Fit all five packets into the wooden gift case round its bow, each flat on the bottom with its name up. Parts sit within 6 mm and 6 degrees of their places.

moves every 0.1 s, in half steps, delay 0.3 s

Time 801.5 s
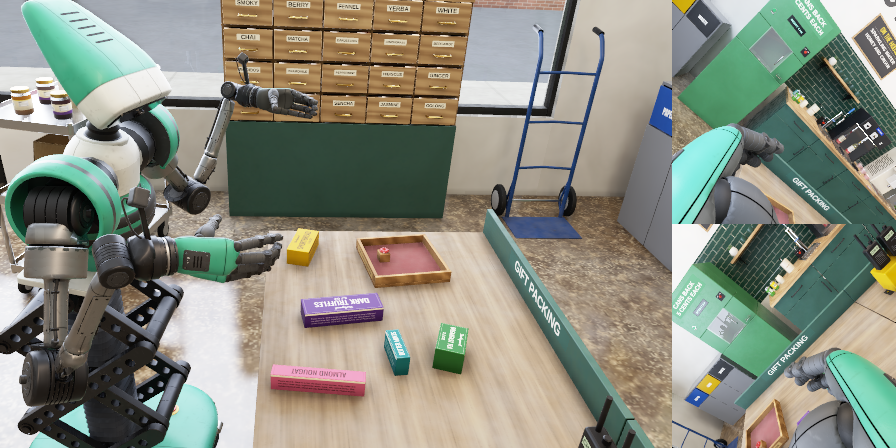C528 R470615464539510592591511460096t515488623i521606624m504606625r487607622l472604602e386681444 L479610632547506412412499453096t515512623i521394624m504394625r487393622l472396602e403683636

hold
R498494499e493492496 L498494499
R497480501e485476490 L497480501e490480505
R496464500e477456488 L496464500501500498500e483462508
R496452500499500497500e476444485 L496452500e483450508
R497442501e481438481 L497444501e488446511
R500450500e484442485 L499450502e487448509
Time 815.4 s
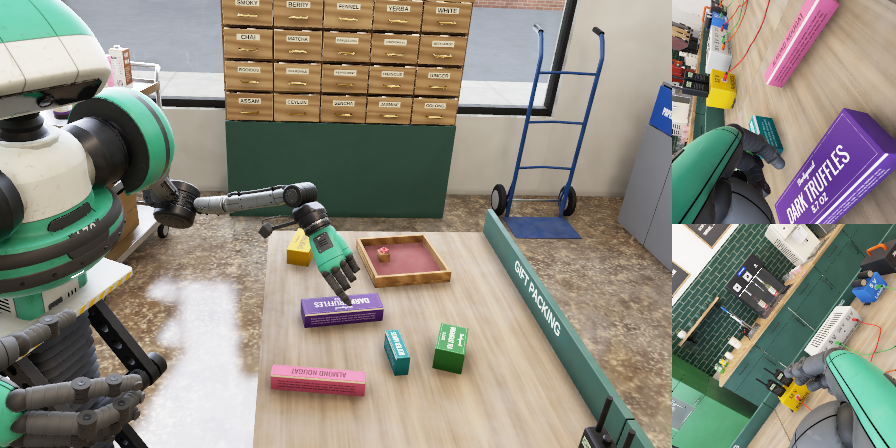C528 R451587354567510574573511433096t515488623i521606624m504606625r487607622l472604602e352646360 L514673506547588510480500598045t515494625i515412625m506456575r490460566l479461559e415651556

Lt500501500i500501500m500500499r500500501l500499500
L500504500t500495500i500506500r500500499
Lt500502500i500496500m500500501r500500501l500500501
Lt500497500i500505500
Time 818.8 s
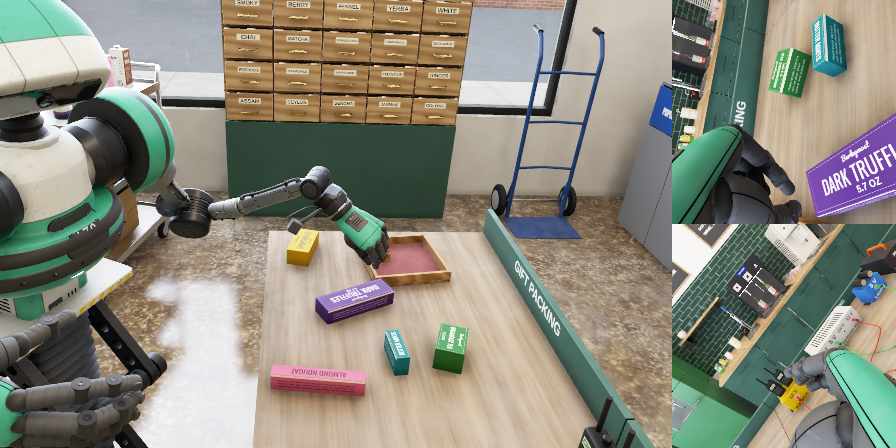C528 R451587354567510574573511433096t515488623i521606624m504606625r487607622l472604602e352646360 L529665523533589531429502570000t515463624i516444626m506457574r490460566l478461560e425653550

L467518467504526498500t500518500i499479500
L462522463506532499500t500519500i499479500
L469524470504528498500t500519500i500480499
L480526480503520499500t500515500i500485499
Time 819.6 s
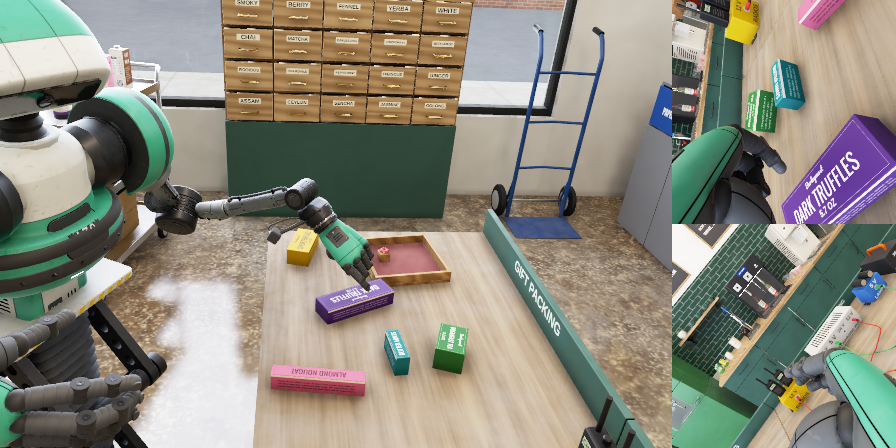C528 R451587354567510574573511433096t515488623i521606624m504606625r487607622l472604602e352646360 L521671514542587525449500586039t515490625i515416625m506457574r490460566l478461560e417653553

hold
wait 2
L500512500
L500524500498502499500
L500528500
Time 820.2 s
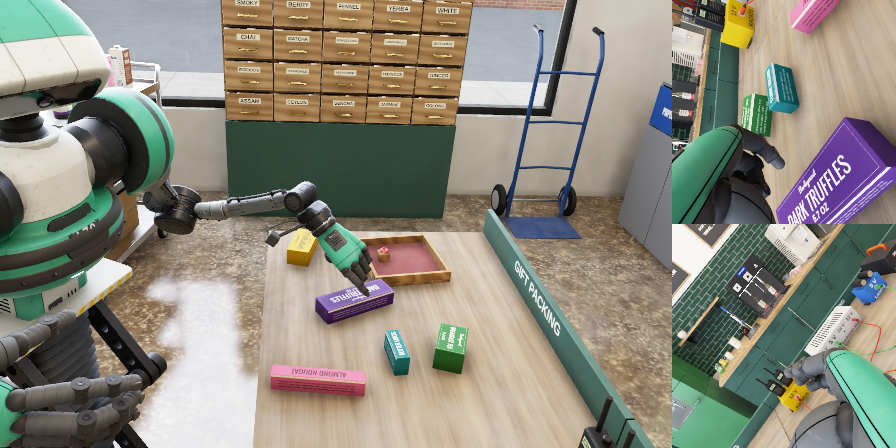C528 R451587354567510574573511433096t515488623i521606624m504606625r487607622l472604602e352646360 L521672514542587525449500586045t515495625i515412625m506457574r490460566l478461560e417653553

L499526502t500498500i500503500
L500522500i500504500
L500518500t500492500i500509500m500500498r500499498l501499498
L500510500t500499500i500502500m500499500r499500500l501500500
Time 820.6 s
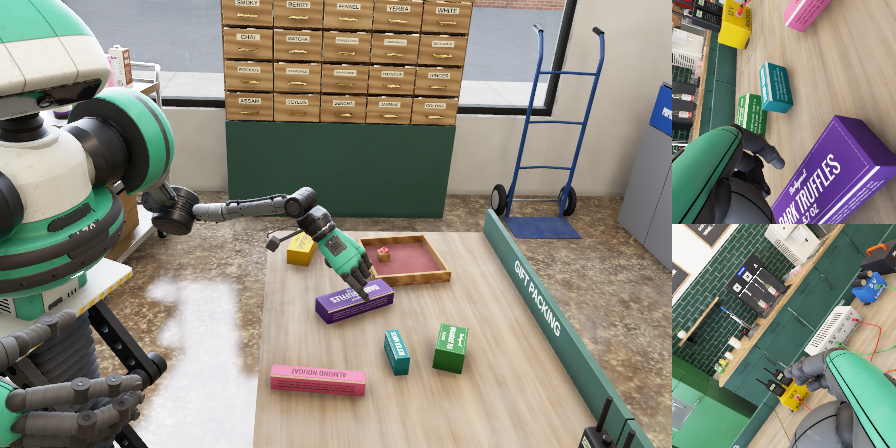C528 R451587354567510574573511433096t515488623i521606624m504606625r487607622l472604602e352646360 L521676514543587524450501587045t515495625i515412625m506457574r490460566l478461560e415653553

Li500498500m500500501r500500501
Lt500502500l500500501
L500500500t500499500i500504500
Lt500496500i500505500
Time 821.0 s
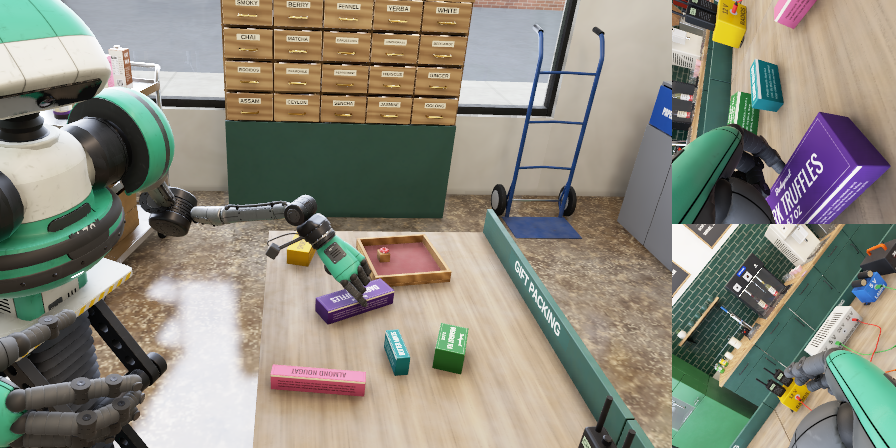C528 R451587354567510574573511433096t515488623i521606624m504606625r487607622l472604602e352646360 L521680514543587524450501587037t515490625i515419625m506457573r490460565l479461559e414654552

Li500505500
Lt500496500i500501500
Lt500501500
Lt500495500i500507500m500500499r500500499l500500499
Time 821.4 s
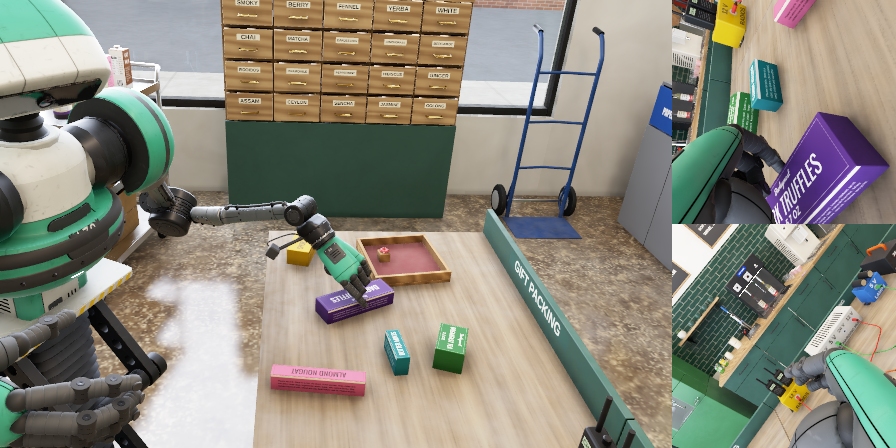C528 R451587354567510574573511433096t515488623i521606624m504606625r487607622l472604602e352646360 L521680514543587524450501587038t515490625i515419625m506457575r490460566l479461560e414654552

Lt501488499i501514499m500500497r500500497l500500497
Lt501483498i501518498
L500496500t501483498m500500497r500500497
L501478503t501481497i502518497m500500497r500500497l501499498
L504456505500496500500m500500497r500500497l501499498e514498500
L513442513500484500500m500500497r500500497l501499498
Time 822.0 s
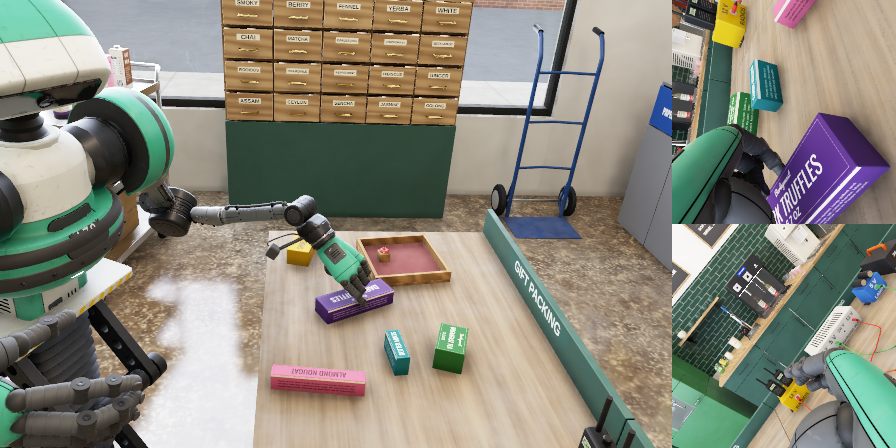C528 R451587354567510574573511433096t515488623i521606624m504606625r487607622l472604602e352646360 L521680514543587524450501587033t515488625i515422626m506457572r490460564l479461557e414654552

L520440520500474500500m500500497r500500497l500500498
L528450527497466501500
L533466533497462501500m500500497r500499497l500500498
L541482540497462501500
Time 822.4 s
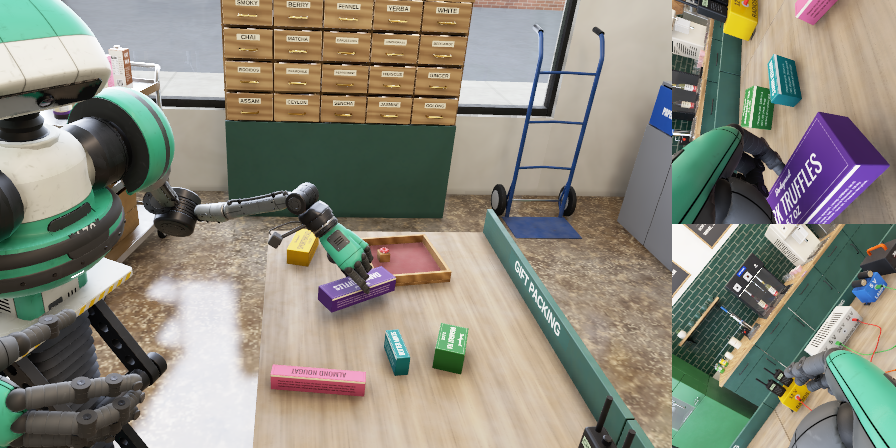C528 R451587354567510574573510433096t515488623i521606624m504606625r487607622l472604602e352646360 L522671516541587527444501583033t515487624i516422626m506457568r490460560l479460555e417654552

L544490545500462500500m500500497l500499498
L547494549500462500500
L547498549498462499500m500499498r499499499
L548498550498464499500
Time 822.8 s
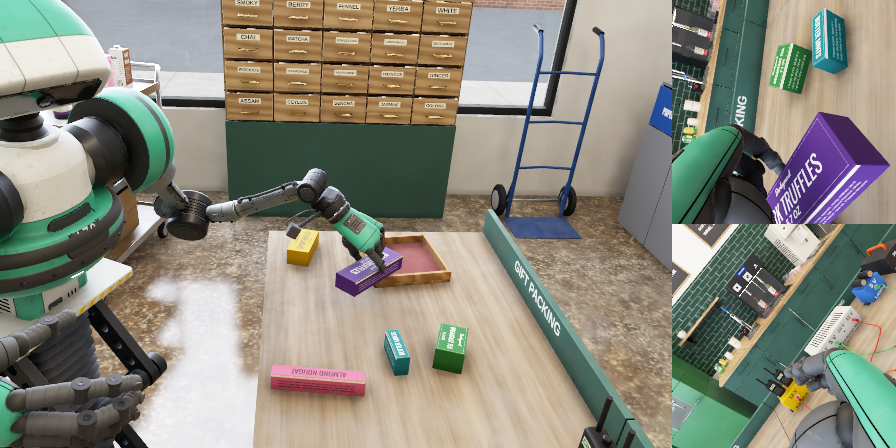C528 R451587354567510574573511433096t515488623i521606624m504606625r487607622l472604602e352646360 L530665524532588535424502565033t515487624i516422626m506457565r491459557l479460552e424654549

L547498552499464502500
L547498552499462502500m500499499r500498499l500499499
L547498552498462499500
L548498550498462499500
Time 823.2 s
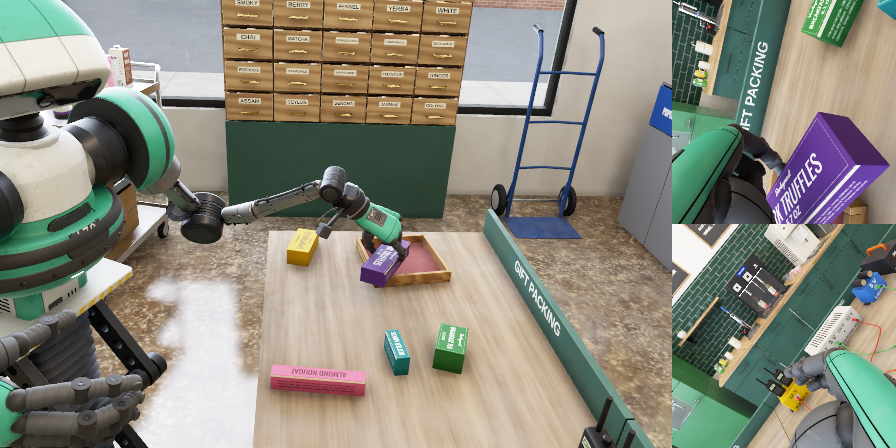C528 R451587354567510574573511433096t515488623i521606624m504606625r487607622l472604602e352646360 L540665535520589541409502541033t515487624i516422626m506456563r490458557l478459551e433653545

L548498550500464500500
L551498557500464500500
L554500561500464500500
L557502563500466500500
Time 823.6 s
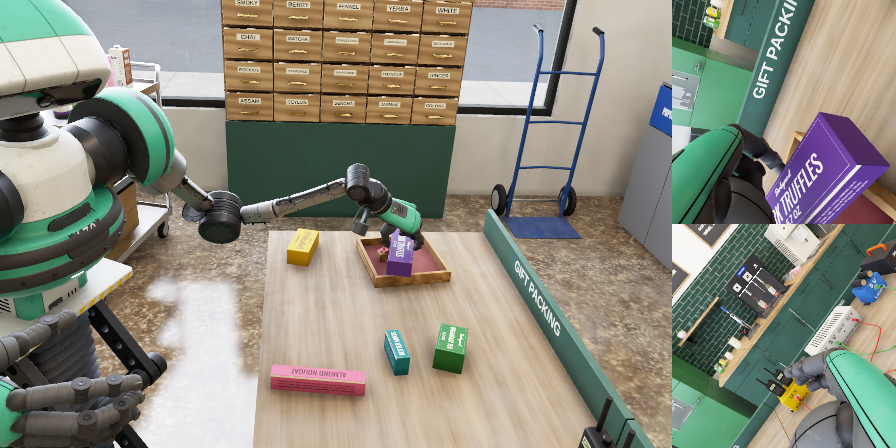C528 R451587354567510574573511433096t515488623i521606624m504606625r487607622l472604602e352646360 L550665546507590543401501514034t515487624i516422626m506455562r490457556l478458551e444650541

L556506560499468497500
L540512545499478497500
L521518526501490498500
L507512512
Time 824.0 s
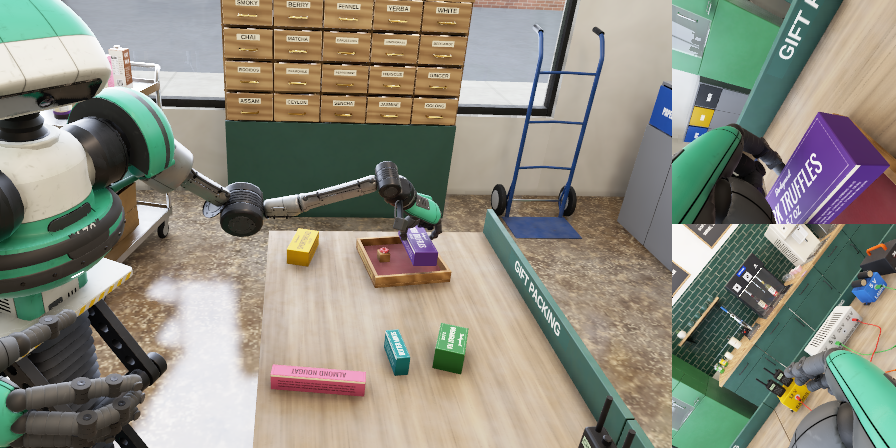C528 R451587354567510574573511433096t515488623i521606624m504606625r487607622l472604602e352646360 L562666558495590543401500488034t515487624i516422626m506455562r490457556l478458551e457642536

L502502504
hold
hold
hold
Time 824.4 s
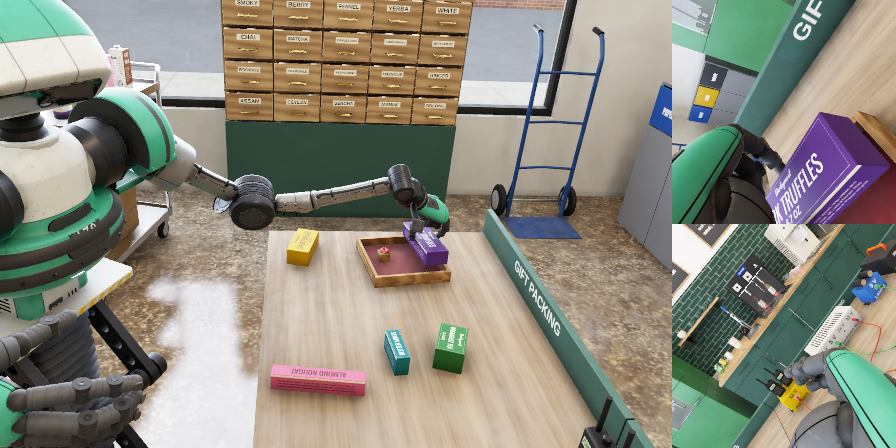C528 R451587354567510574573511433096t515488623i521606624m504606625r487607622l472604602e352646360 L566669563492590542402501480034t515487624i516422626m506455562r490457556l478458551e463637534

hold
L499498497
hold
L499498497
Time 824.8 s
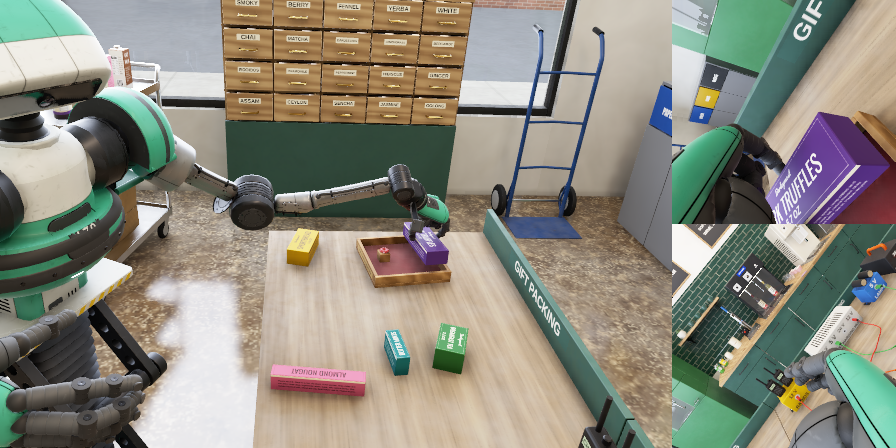C528 R451587354567510574573511433096t515488623i521606624m504606625r487607622l472604602e352646360 L566669563492590542402501480034t515487624i516422626m506455562r490457556l478458551e463637534

hold
hold
hold
L499500502
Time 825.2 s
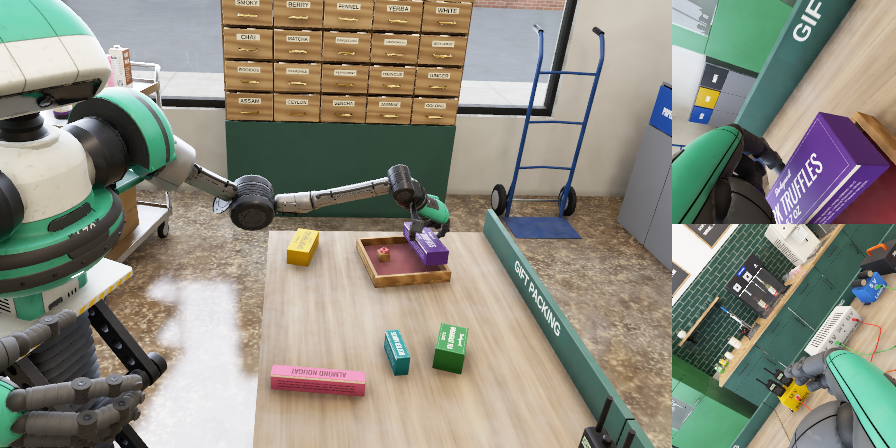C528 R451587354567510574573511433096t515488623i521606624m504606625r487607622l472604602e352646360 L566669563492590543402501480034t515487624i516422626m506455562r490457556l478458551e463637534

L498502503498500499500
L498506506
L500508504
L499508502
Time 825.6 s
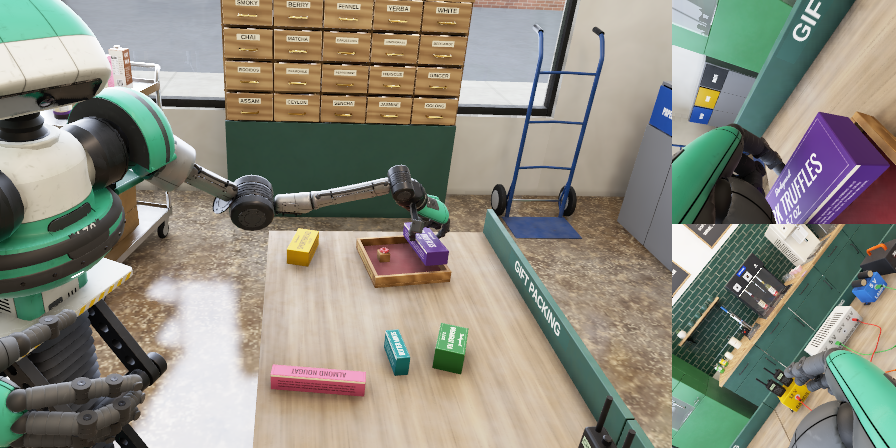C528 R451587354567510574573511433096t515488623i521606624m504606625r487607622l472604602e352646360 L566669563492590542402501480034t515487624i516422626m506455562r490457556l478458551e463637534

L499508502
L500510504
L500510504502500501500
L501508503504500500500
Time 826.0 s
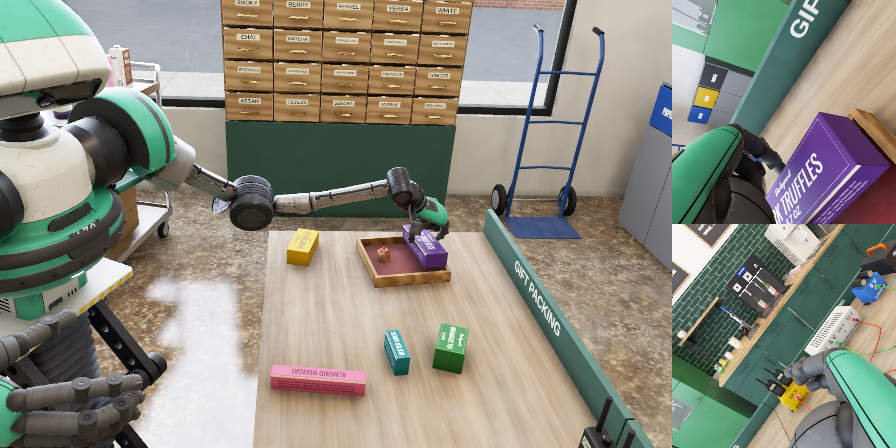C528 R451587354567510574573511433096t515488623i521606624m504606625r487607622l472604602e352646360 L566671564493591542402501480034t515487624i516422626m506455562r490457556l478458551e462637535

L503506499506500502500
L502508497506500502500
L502508497506500502500
L500510496504500500500
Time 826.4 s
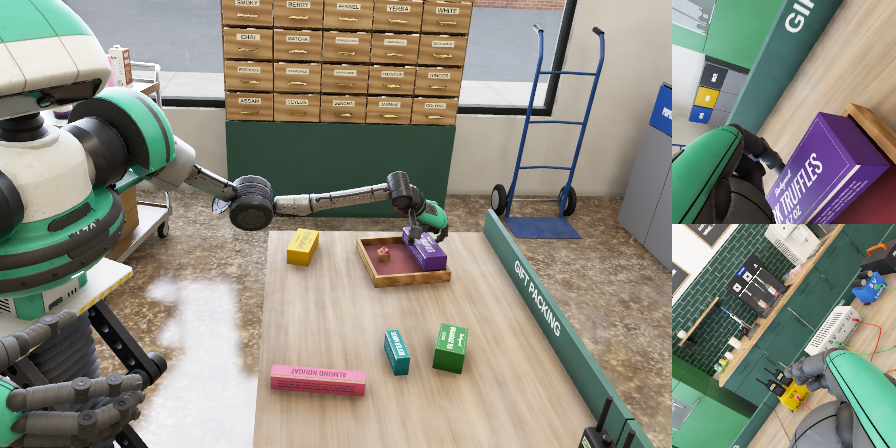C528 R451587354567510574573511433096t515488623i521606624m504606625r487607622l472604602e352646360 L566674565492590544402501480034t516487624i516422626m506455562r490457556l478458551e462637535

L501510498504500500500
L502510501
L503508499
L503506499
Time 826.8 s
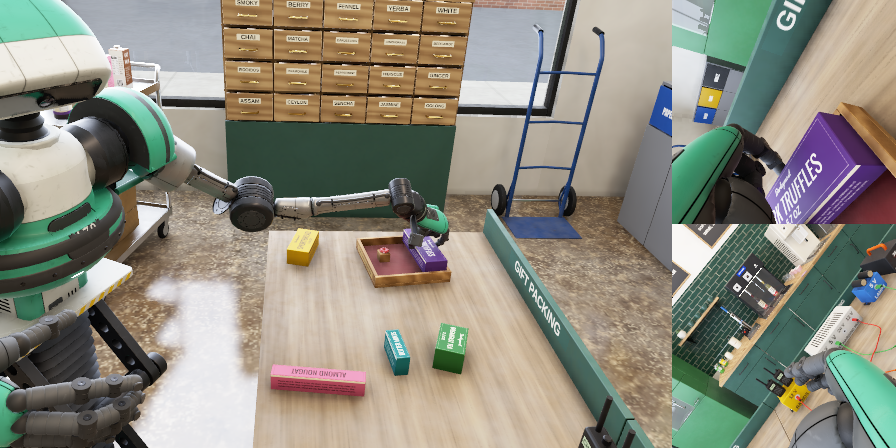C528 R451587354567510574573511433096t515488623i521606624m504606625r487607622l472604602e352646360 L567676564491588547402501480034t515487624i516422626m506455562r490457556l478458551e463637533

hold
hold
hold
hold
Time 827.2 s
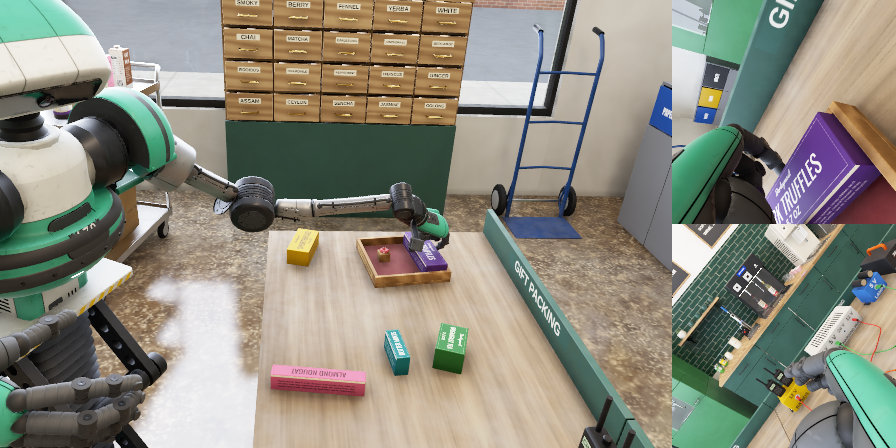C528 R451587354567510574573511433096t515488623i521606624m504606625r487607622l472604602e352646360 L567678564491587548402501480034t515487624i516422626m506455562r490457556l478458551e463637533

Lt500487499i501513498
Lt500496500i500504500
Lt500501500i500499500
Lt500501500i500498500
Lt500501500i500498500
Lt500502500i500498500
Lt500504500i500495500m500501502r500501502l500501501
Lt500503500i500496500m500502507r500502504l500501503
Lt500501500m500501508r500504505l501502506
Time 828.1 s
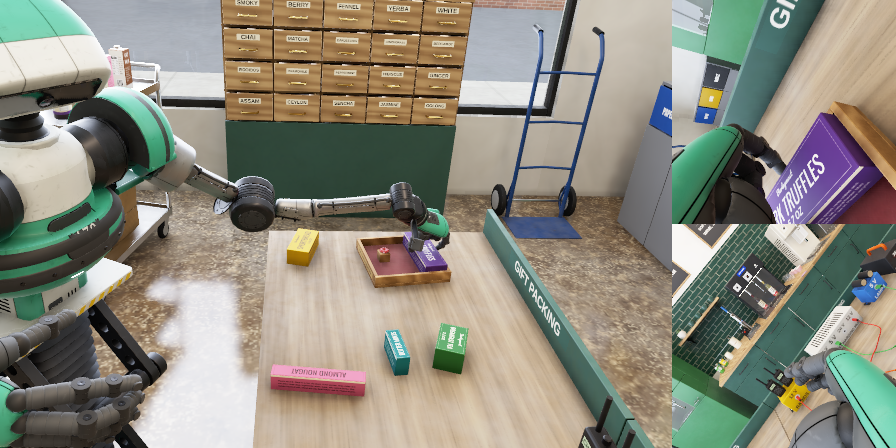C528 R451587354567510574573511433096t515488623i521606624m504606625r487607622l472604602e352646360 L567678564491587548402501480038t516490625i516419626m506455562r490457556l478458551e463637533

Lt500499500m500501507r500502506l500501504
L498496499t499500500i500498500m500500506r500500504
L498478496r500499503l500500502
L491460487500504500500r500500502
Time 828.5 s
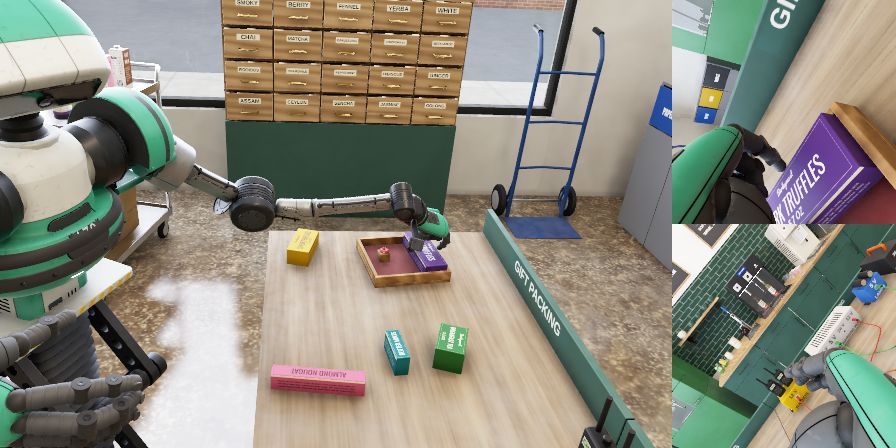C528 R451587354567510574573511433096t515488623i521606624m504606625r487607622l472604602e352646360 L567678564491587548402501480042t516493625i515415626m506457569r490460560l478460555e463637533

L476454460500514500500r500500502
L461460435499526502500t500498500i499501500r500500502l501501503
L456476421499532502500t500492500i499507500
L454492420499534502500t501489500i500510500
